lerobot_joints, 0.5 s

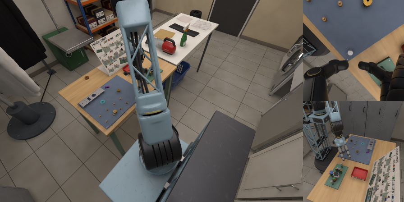R joints 36 37 -6 115 8 29 -7, 506 -387 76, 0 0 -100, 76 -65 0, 24, tips 0 -25 158, 30 125 157, 0 23 160, -30 118 163. Torso joints 579. Base. Camera -16 146 863, 36 -47 -81, -80 -60 0
{"j1.pos": 36.1, "j2.pos": 36.7, "j3.pos": -6.1, "j4.pos": 114.8, "j5.pos": 7.8, "j6.pos": 28.8, "j7.pos": -7.0, "grip.pos": 16, "thumb_x.pos": 0.0, "thumb_y.pos": -24.7, "thumb_z.pos": 157.5, "index_x.pos": 30.3, "index_y.pos": 124.8, "index_z.pos": 157.0, "middle_x.pos": 0.0, "middle_y.pos": 22.6, "middle_z.pos": 159.9, "ring_x.pos": -30.3, "ring_y.pos": 118.0, "ring_z.pos": 162.8, "t1.pos": 578.6, "forward.pos": 0.0, "left.pos": 0.0, "turn_left.pos": 0.0}

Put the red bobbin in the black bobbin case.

{"j1.pos": 35.9, "j2.pos": 39.5, "j3.pos": -5.3, "j4.pos": 115.9, "j5.pos": 8.1, "j6.pos": 25.3, "j7.pos": -7.3, "grip.pos": 16, "thumb_x.pos": 0.0, "thumb_y.pos": -24.8, "thumb_z.pos": 157.1, "index_x.pos": 30.3, "index_y.pos": 123.8, "index_z.pos": 157.3, "middle_x.pos": 0.0, "middle_y.pos": 23.1, "middle_z.pos": 159.7, "ring_x.pos": -30.3, "ring_y.pos": 124.5, "ring_z.pos": 156.3, "t1.pos": 578.6, "forward.pos": -0.1, "left.pos": 0.0, "turn_left.pos": 0.0}
